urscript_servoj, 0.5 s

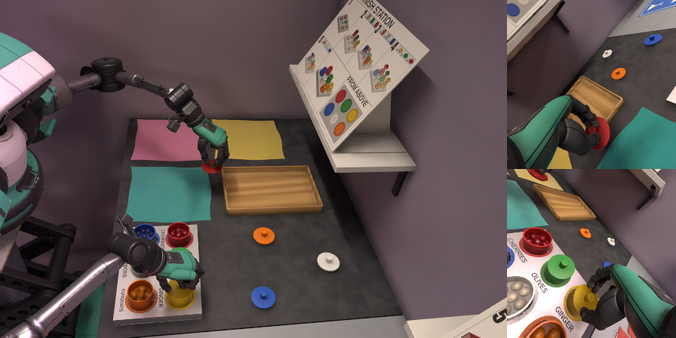R joints 77 77 -64 128 -113 61 -148, 493 -218 857, 0 0 -100, 93 37 0, 36, tips 15 22 124, 23 75 125, 7 71 125, -10 40 65, -22 40 59. L joints 93 56 -71 108 66 -70 35, 585 172 905, 1 2 -100, -95 31 0, 8, tips 15 -33 124, 23 -54 125, 6 -58 125, -10 -43 56, -22 -42 51. Torso joints 157. Base. Camera 520 -800 1694, 15 76 -64, 99 -12 10
servoj([1.3521, 1.3448, -1.1255, 2.2330, -1.9804, 1.0640, -2.5804]) # right
rq_move(159) # right
set_thumb([0.015, 0.022, 0.124]) # right
set_index([0.023, 0.075, 0.125]) # right
set_middle([0.007, 0.071, 0.125]) # right
set_ring([-0.010, 0.040, 0.065]) # right
set_little([-0.022, 0.040, 0.059]) # right
servoj([1.6241, 0.9769, -1.2467, 1.8907, 1.1522, -1.2285, 0.6039]) # left
rq_move(234) # left
set_thumb([0.015, -0.033, 0.124]) # left
set_index([0.023, -0.054, 0.125]) # left
set_middle([0.006, -0.058, 0.125]) # left
set_ring([-0.010, -0.043, 0.056]) # left
set_little([-0.022, -0.042, 0.051]) # left
set_torso([0.157])
set_base([0.000, 0.000, 0.0000])

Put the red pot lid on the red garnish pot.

rq_move(209) # right
set_thumb([0.015, 0.031, 0.123]) # right
set_index([0.023, 0.068, 0.124]) # right
set_middle([0.007, 0.067, 0.124]) # right
set_ring([-0.010, 0.040, 0.064]) # right
set_little([-0.021, 0.039, 0.058]) # right
rq_move(255) # left
set_thumb([0.013, -0.046, 0.120]) # left
set_index([0.023, -0.052, 0.124]) # left
set_middle([0.005, -0.047, 0.119]) # left
set_ring([-0.010, -0.043, 0.055]) # left
set_little([-0.021, -0.041, 0.051]) # left
